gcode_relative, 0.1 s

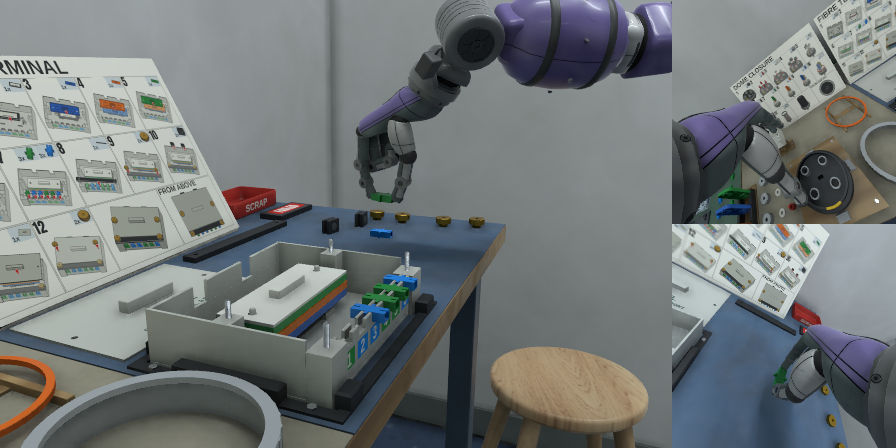R 422 -317 92, 0 -1 -100, 97 -26 0, 14, tips 15 27 124, 15 69 126, 7 44 64, -10 42 57. L 411 353 255, 0 0 -100, -100 0 0, 96, tips 15 12 123, 21 -106 124, 4 -106 125, -13 -107 122. Base. Camera 156 400 245, 41 -88 -25, -91 -42 -1

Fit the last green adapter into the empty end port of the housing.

T1 G91 G1 X-6.3 Y23.9 Z1.4 A0.0 B0.0 C1.4 S0.1
